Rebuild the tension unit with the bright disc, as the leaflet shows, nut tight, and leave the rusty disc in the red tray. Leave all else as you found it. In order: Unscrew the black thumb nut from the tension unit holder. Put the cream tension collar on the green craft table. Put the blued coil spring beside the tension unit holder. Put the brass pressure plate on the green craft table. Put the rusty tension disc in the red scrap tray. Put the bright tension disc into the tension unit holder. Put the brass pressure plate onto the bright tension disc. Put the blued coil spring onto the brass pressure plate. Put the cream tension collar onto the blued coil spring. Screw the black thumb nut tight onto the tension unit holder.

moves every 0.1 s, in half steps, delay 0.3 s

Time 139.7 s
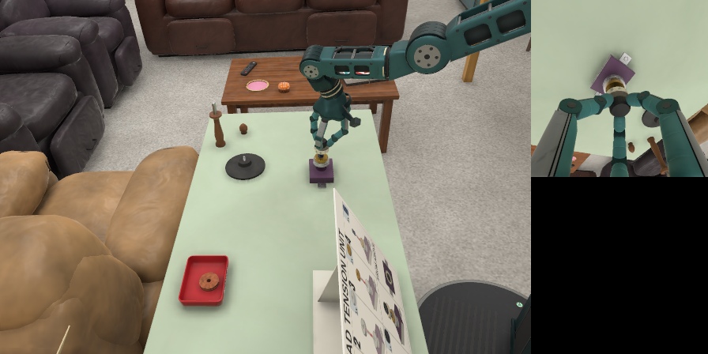C541 R525682493480598504403480515026t500481652i518510652m479512652e578605471

R496498508501620502500
R497498509499620503500
R498498508499620503500
R499498510499622503500
R501500509501622502500
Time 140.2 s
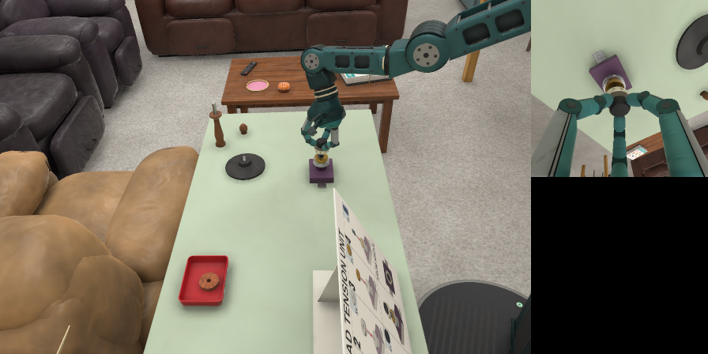C541 R524682493492598520459479589026t500481652i517510652m479512652e580606472

R501498509501622502500
R503498508501620502500t500513495i486490493m515491493
R503500508501620502500i486490493m515491493
R504500507501620502500i486490493m515491493
R506500506501622502500t500513494i487490492
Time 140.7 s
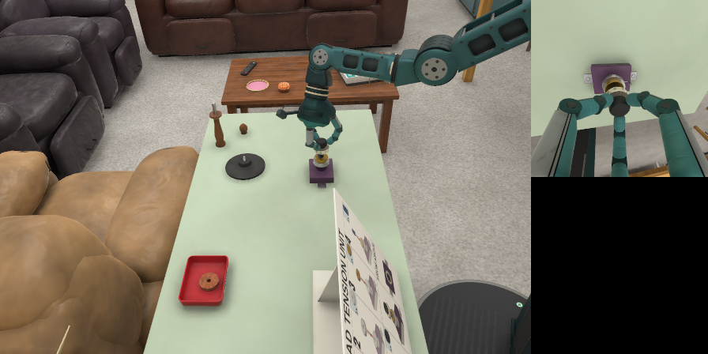C541 R523682494514598516561479576026t500480652i517510652m479512652e586614471

R504500502503612501500i487490492m515490492
R503500501502570499500i487490492m515490492
R502498499500528500500i487490492m515490492
Ri487490492m515490492
Ri487490492m515490492
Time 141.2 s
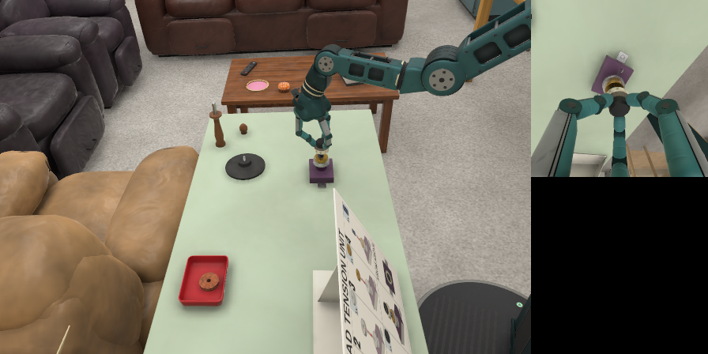C541 R523682495521598496596479484026t500481652i517510652m479512652e589619468

R501498497502498499500t500510496i490492495m511492495
R501498497502496499500t500503499i496497499m504497499
R503498498500492500500t500499500i501500500m499500500
R503500498500486500500t500499500m499501500
R501500497500472500500t500499499i501501499m498501499
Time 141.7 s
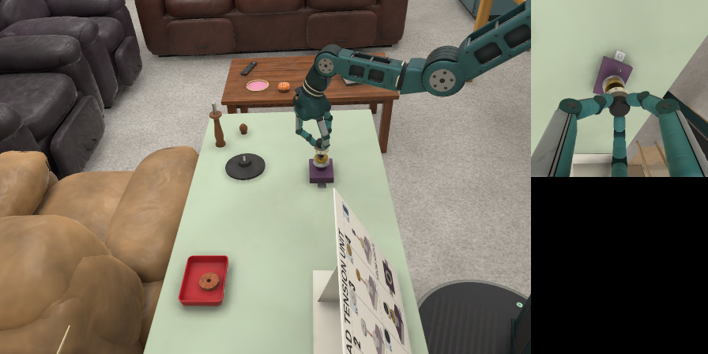C541 R523682495521598496596479482026t500481652i518510652m478512652e589619468

R502500496499436498500t500498500i502501500m498501500
R502500496499400498500t500497500i503502500m497502500
R502500499500384500500m499501500
R502498499498380501500t500499499i501501500m501499500
R502498499498380501500t500499500i501501500m503498500
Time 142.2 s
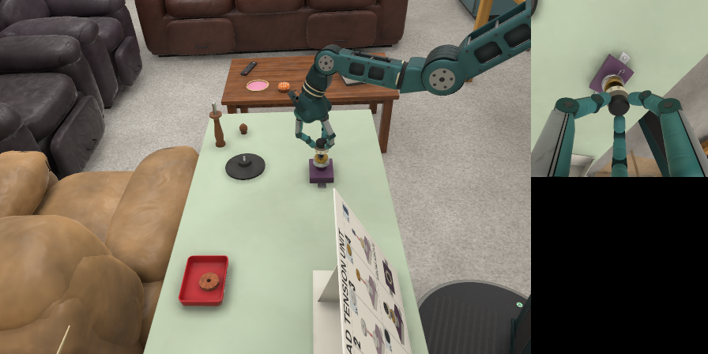C541 R524682494521598506594478526034t500476653i520512652m476514652e589618469

R503498501498380501500t500499499
R503500501499380498500
R501500502499380498500t500499500m500500501
R503500501499380498500m499500500
R503498501500380500500
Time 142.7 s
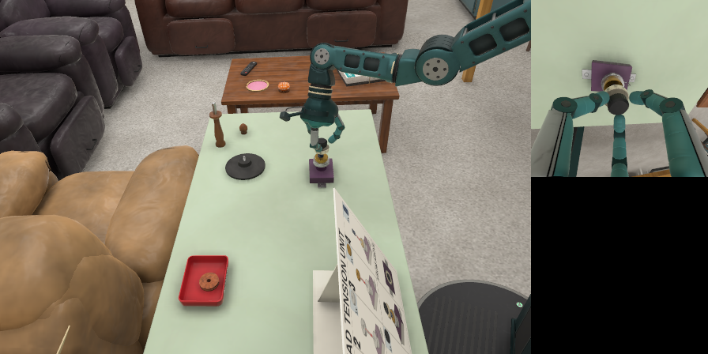C541 R524682494504598521519479596035t500473652i522513652m478513652e585612472

R503498501500380500500
R503498501499380498500i501500500
R501498502499380498500
R500500500500380500500
R498500501500380500500
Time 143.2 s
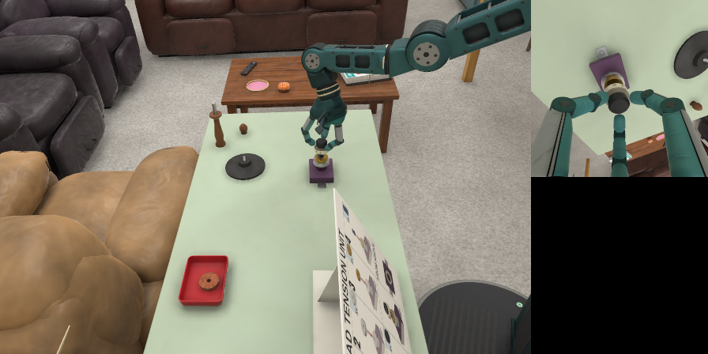C541 R524682495485598515430479568036t500473652i522513652m477513652e580606473

R500500500500380500500
R498498501502380499500
R500500500502380499500
R498500501500380500500
R498500501500380500500
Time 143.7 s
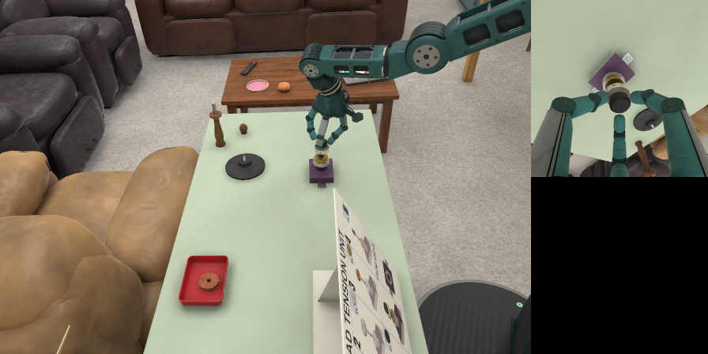C541 R524681495481598491412479458037t500473652i523513652m477513652e580608469

R498500501500380500500
R498500501500382500500
R498500501501382502500
R497500499501380502500
R499502498500380500500
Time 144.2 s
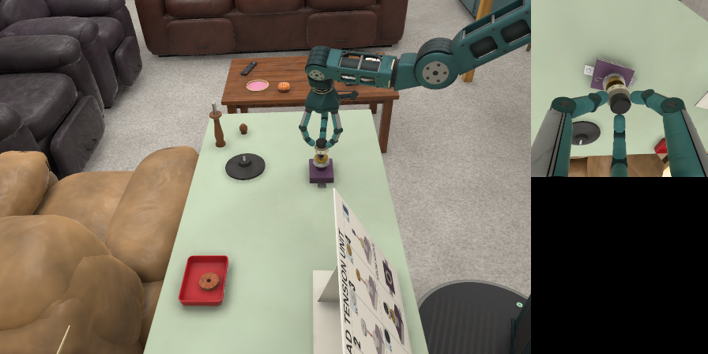C541 R524681495498598479488479403037t500473652i523513652m477513652e584614467

R499500498500388500500
R500500500501430502500
R499500503501474502500
R501500502
hold
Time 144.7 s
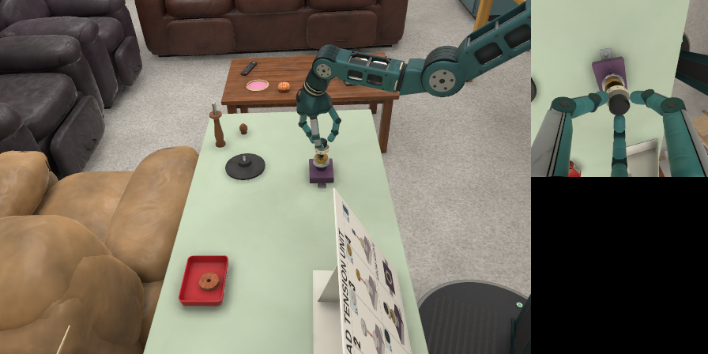C541 R524681495517598488579479442037t500473652i523513652m477513652e589619467

Rm500500501
hold
Rt500505500i496497500m504498500
R499500498498504501500m505497500
R499500498498508501500t500505500m502499500
R500500500500508500500t500505500i495497500m500500499
R501500502500512500500t500505500i499500500
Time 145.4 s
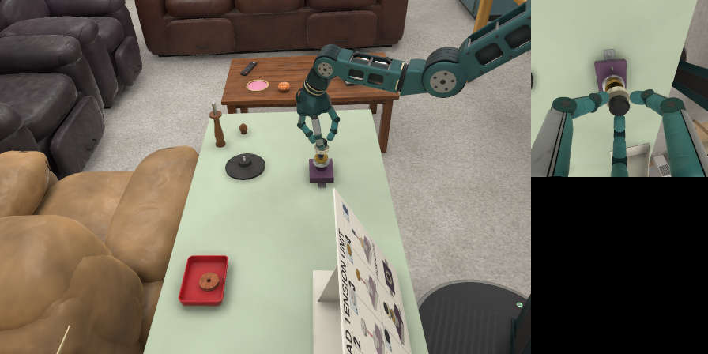C541 R524681495517598488580479443032t500477652i521512653m478513653e589619467

R501500502500522500500t500503499i496498498m506496498
R503500501499548498500t500506497i491495495m512493496
R504500499499584498500t500508495i487493493m515491494
R504500499502608499500i487493494
R504500499502618499500t500510495i486492493m515491493
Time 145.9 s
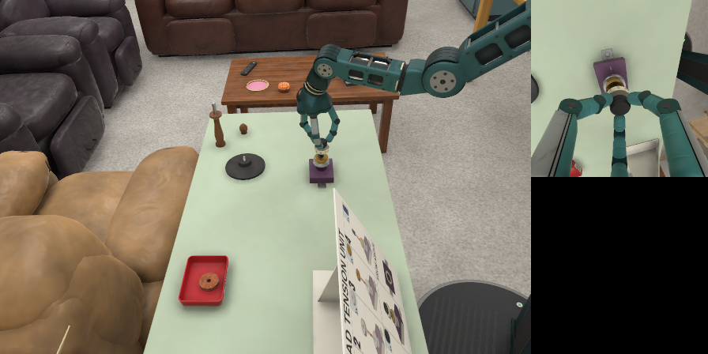C541 R524681495514598484566479428028t500479653i519511652m479512652e589619467

R503500501500620500500t500511495i484491492m516491492
R502500499500620500500t500512495m517490492
R502498499502620499500
R499498498501618497500t500511495i483491491
R499500498499618498500
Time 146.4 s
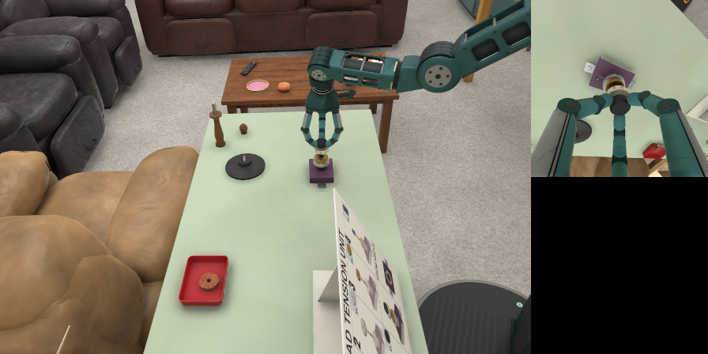C541 R524681495493598480470478407026t500480651i519511652m480511652e585615467

R499498498500618500500
R497498499500620500500
R497498499498620501500
R496498501498620501500
R496498501498620501500
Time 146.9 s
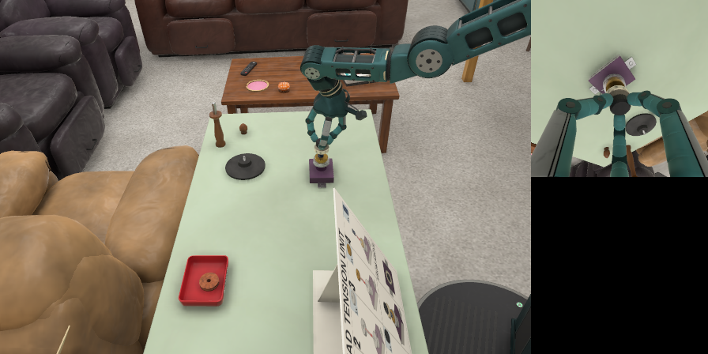C541 R525681494480598495406479473026t500480652i519511652m481511652e580608469

R494498502498620501500
R495498503498620501500
R495500503499620503500
R494500506499620503500
R494498506499622503500
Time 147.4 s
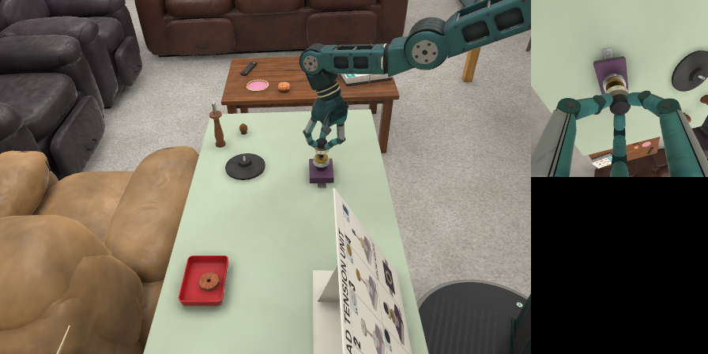C541 R524681494489598517441480578026t500480652i519511652m481511652e579605472

R496498508499622503500
R497500507499620503500
R498500508501620502500
R498498508501622502500
R500500507502622503500
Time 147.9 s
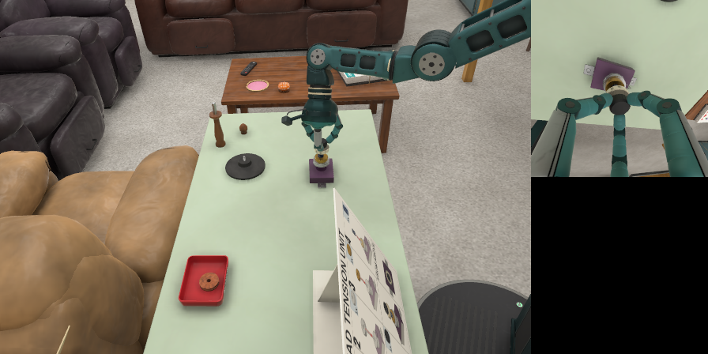C541 R524682494508598519533479592026t500480652i519511652m481511652e584611472

R503500508502620503500
R503498508503620501500
R502500506503594501500
R502500503502546503500
hold
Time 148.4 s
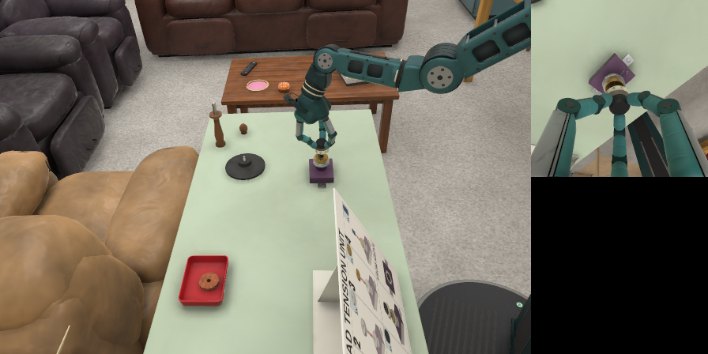C541 R524682494522598499598478502026t500479652i518511652m481511652e589618469

R501498502
hold
Rt500506498i492495497m509496497
R501498502502496499500t500499500i499500500m501500500
R501498502500490500500i501500500m499500500
R500500500501482502500t500498500i501501500m499501500
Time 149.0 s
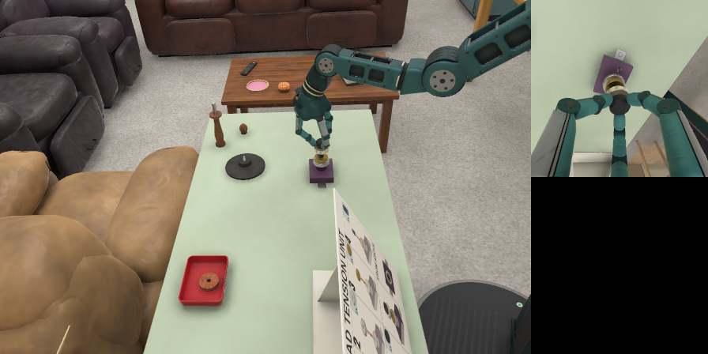C541 R523682494520598495596479482026t500480652i518511652m481511652e590620468

R502500499501456502500i502501499m498501499
R502500499500420500500t500498500i502501500
R501500497500396500500t500498500i502501500m498501500
R499500496498386501500t500498499
R501500497498386501500
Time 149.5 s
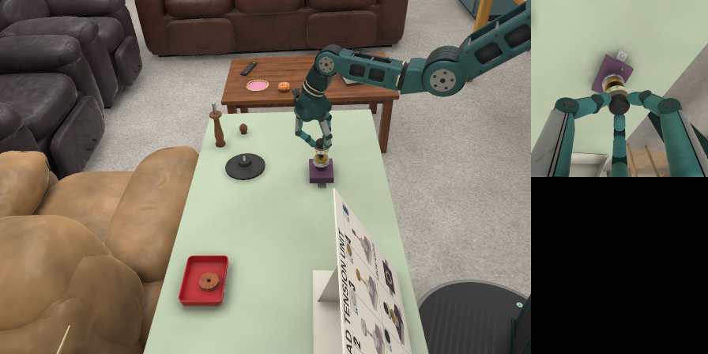C541 R524681494521598501598479505031t500476652i520512652m478512653e589619469

R502498499498386501500
R503498501500386500500t500500501i501501500
R501500502500386500500t500499501
R501500502500386500500
R501498502498386501500
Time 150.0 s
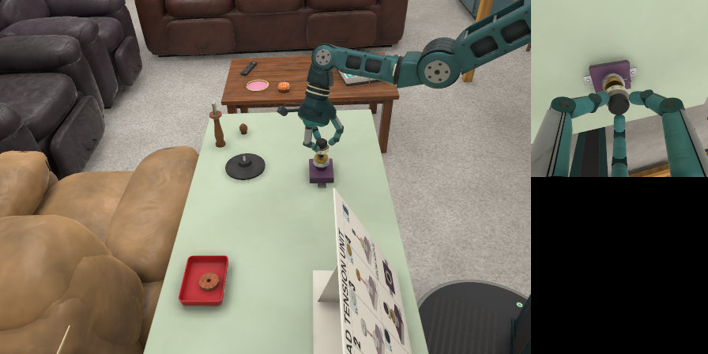C541 R524682494512598517554479582035t500474651i522513652m477513653e587615471

R503498501499386498500
R503498501499386498500
R503500501500386500500i501500500
R503500501500386500500
R501500502500386500500
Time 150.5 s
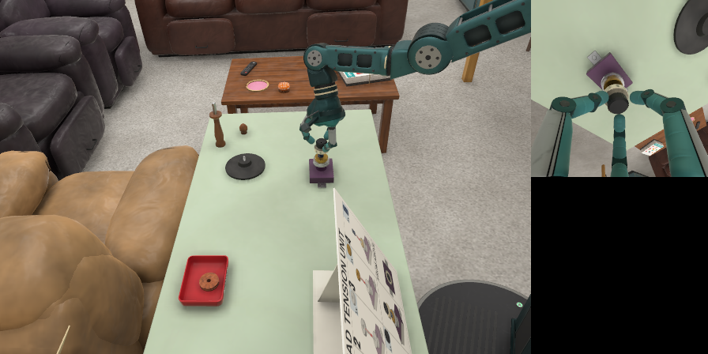C541 R524681495489598518447479582037t500473652i523513652m477513653e579605473

R499498503500386500500
R498498501500386500500
R500500500502386499500
R500500500502386499500
R498500501500386500500
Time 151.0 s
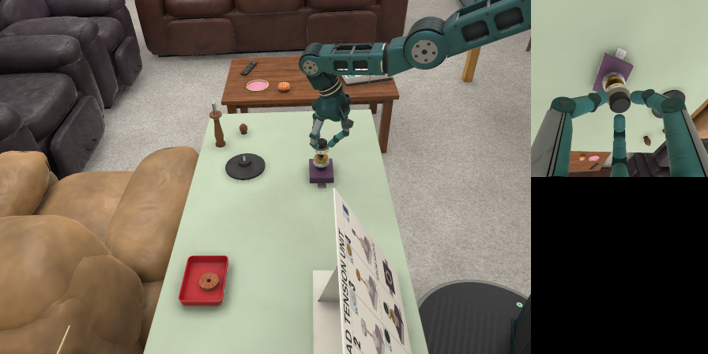C541 R524681495479598498402479495037t500473652i523513652m477513653e579605471

R498500501500386500500
R498502501500386500500
R497500499501386502500
R497500499501386502500
R500500500501412502500
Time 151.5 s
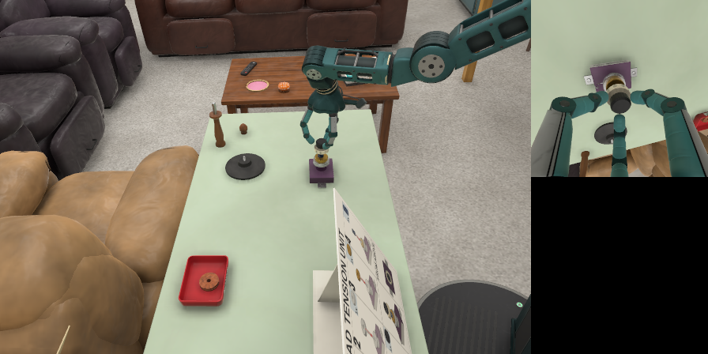C541 R524681495489598482447479418037t500473652i523514652m477513653e582611468

R501500502500456500500
R500500500500488500500
hold
hold
R500502500500504500500t500505500i496498500m505497500
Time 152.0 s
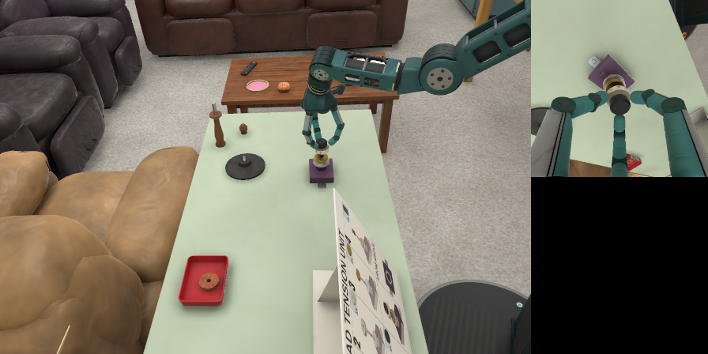C541 R524681495506598480525479406037t500473652i523514652m477513653e587617466

R500502500500506500500
R500500500501508502500t500505500i496498500
R500500500500510500500t500505500i496498500m501500499
R501500502500518500500t500505500i500500499m500500499
R501500502500530500500t500501500i499499500m503498499
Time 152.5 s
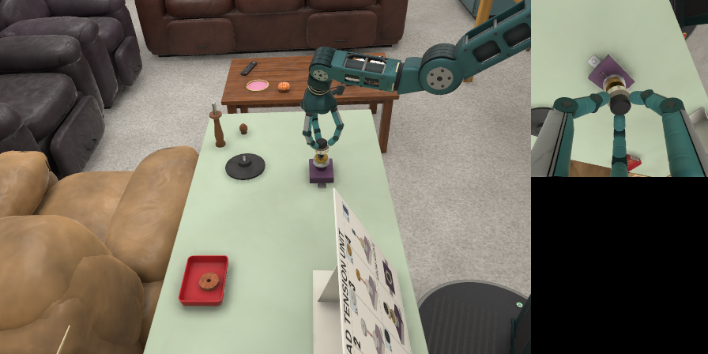C541 R524682495505598480522479405031t500477652i521512653m479512653e587617466

R502500499500562500500t500510495i484491492m518490492
R502500496500594500500t500520488i471483482m531482481
R502500499500610500500t500526484i466480475m535480474
R502498499500614500500t500527483i464479472m537479471
R499498496500614500500
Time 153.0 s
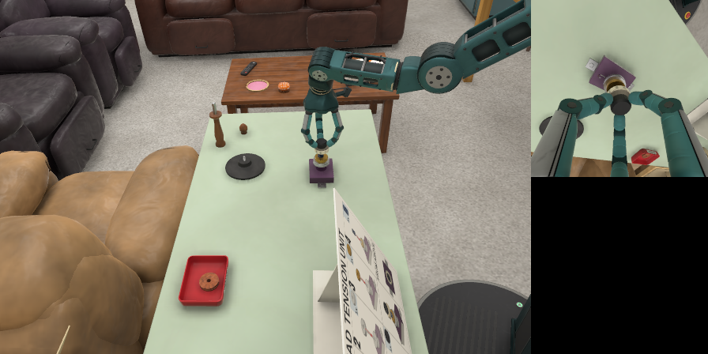C541 R524682495497598479487479403026t500481652i520511652m481511653e585615467

R498498497500612500500t500526484i464480473m537479472
R496496498498612501500i464480473m537479472
R496496498498614501500
R493498497498614501500
R493498500498614501500
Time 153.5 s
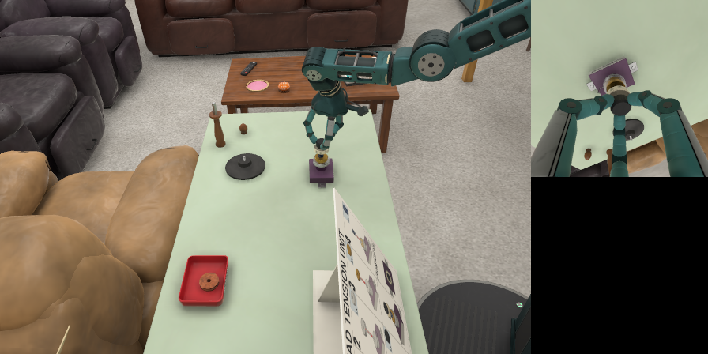C541 R525682494481598492410479461024t500482651i519511652m481511652e580608469

R494496502498614501500
R492496503498614501500
R492498503498614501500
R493498504499614503500
R493496507501614504500
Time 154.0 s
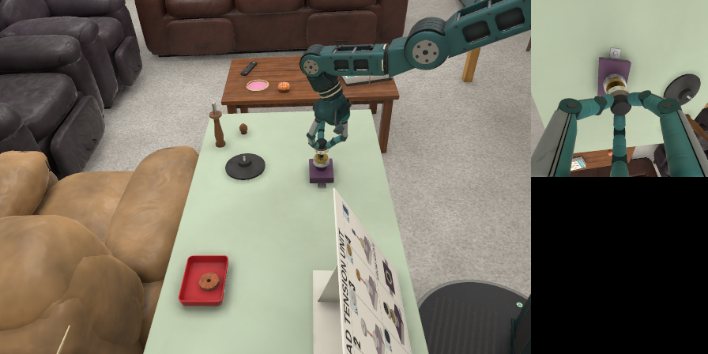C541 R525682494482598511416479550024t500482651i519511652m481511652e579604472

R493496507499614503500i464481473m537480472
R494498509499614503500i464481473m537480472
R496498508501614502500i464481473m537480471
R497498509502614503500i464481473m537480471
R498498511502614503500i464481473m537480472
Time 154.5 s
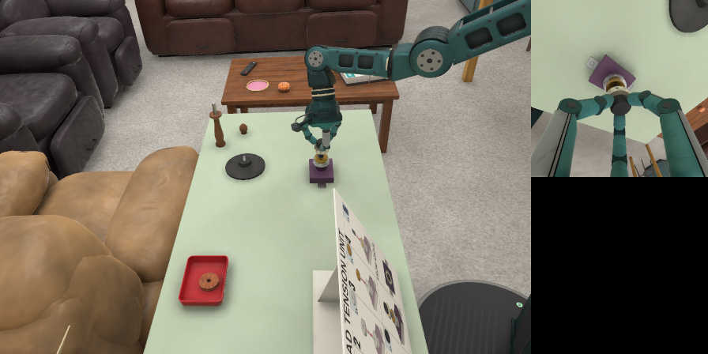C541 R524682493503598520510479597024t500482651i519511652m481511652e584611472

R499498510502616503500i464481473m537480471
R501498509501614502500i464481473m537480471
R501498509501614502500i464481473m538480471
R503498508503606501500i464481473m538480471
R502496506504568502500t500526485i464481473m537481472
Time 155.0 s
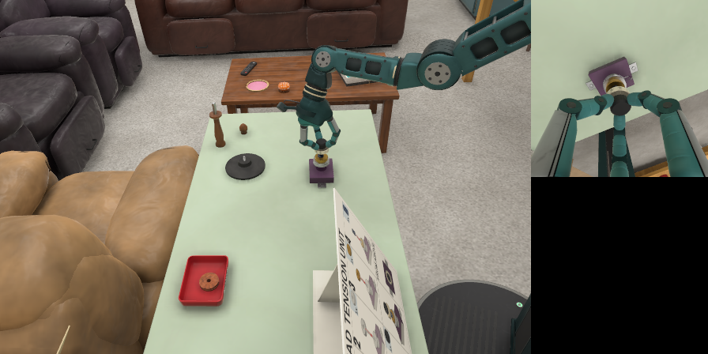C541 R523682494520598508589479540024t500482651i519511652m481511652e588618469

Ri464481473m537481472
Ri464482473m537481472
Ri464482473m538481472
Rt500520490i471485482m530485481
R501496502500498500500t500507497i489495495m511494495
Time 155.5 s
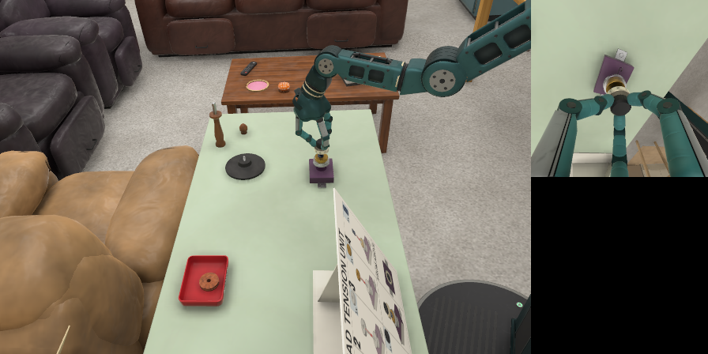C541 R523682494520598496596479482024t500482651i519511652m481511652e590619468

R501496502500494500500t500499500i500500501m500500501
R501498502500488500500t500499500i501500500m499501500
R503498501500474500500t500499500i501501500m499501500
R503500501502440499500t500499499i502501499m499501499
R502500499500408500500t500498499i503502499m498501499
R502500496500392500500t500498499i502501500
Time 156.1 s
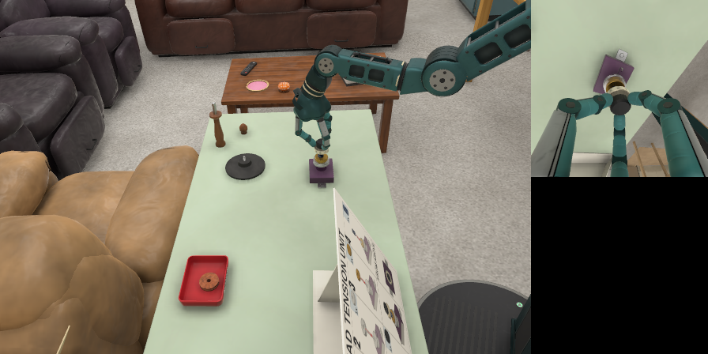C541 R523682494520598497597479487028t500480652i520512653m479512653e589619468

R502500496498390501500
R501500497498390501500t500500499
R502498499500388500500
R503500501500388500500
R503500501500390500500t500501500
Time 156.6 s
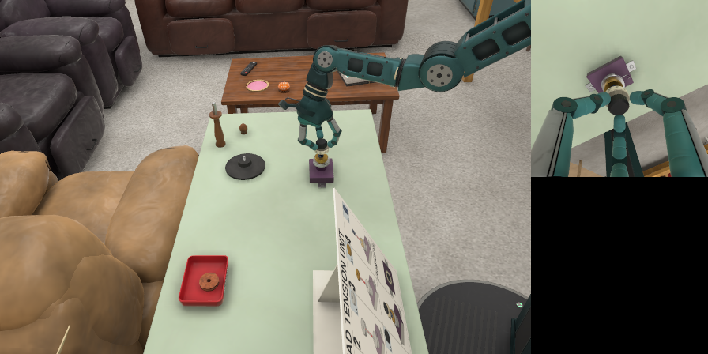C541 R524682494515598514571479567035t500476651i523513652m477513652e587615471

R504498502500390500500t500501500
R503498501499396498500
R503498501499434498500t500502500
Rt500503500
R500500500500496500500
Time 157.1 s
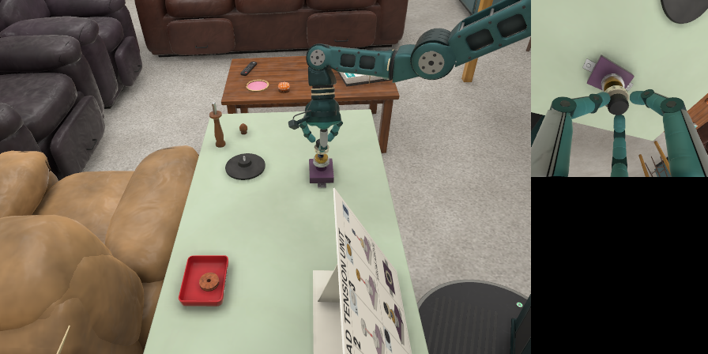C541 R524682494495598521480479596035t500475651i523513652m477513652e582608473

hold
Rt500502499
R498500501500502500500t500499501i498499500m502499500
R499500503500504500500t500498501i496498500m504498500
R499500503500506500500
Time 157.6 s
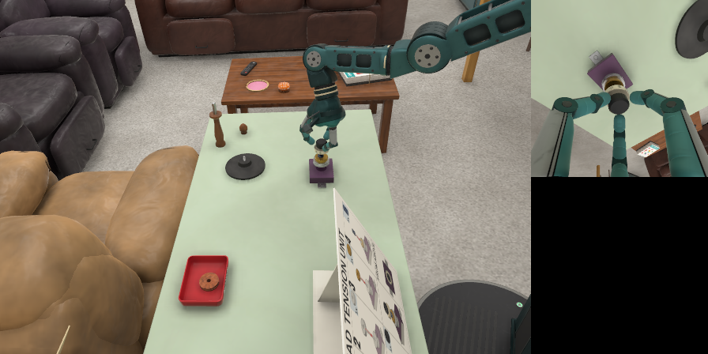C541 R524682494492598519461479590034t500476652i523513652m477513652e581607473

R498500501500508500500i496498500m504498500
R498500501500510500500i496498500m504498500
R500500500500518500500i496498500m504498500
R500500500500530500500t500506498i494496497m506496497
R497500499500560500500t500518492i480489488m520488488
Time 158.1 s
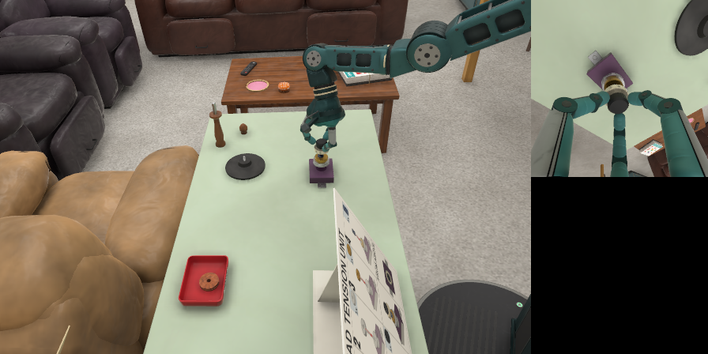C541 R524682494493598519466479592030t500474653i519511652m481511652e581607473

R496502498500590500500t500528485i469482477m530482477
R496500501501606502500t500530484i467481475m533481475
R497498499501608502500t500529484i468481475m535480472
R497498499501610502500i469482476
R497498499501610502500
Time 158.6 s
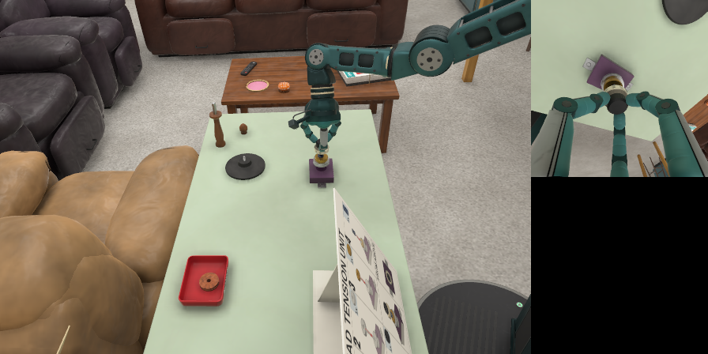C541 R524682495504598521517479596025t500477651i516509651m482510652e584612472

R497498499501612502500
R494498499501612502500i471483477
R493498497503612501500i472484478m535479472
R493502500503604501500
R496508501500566500500i474485481m532480475
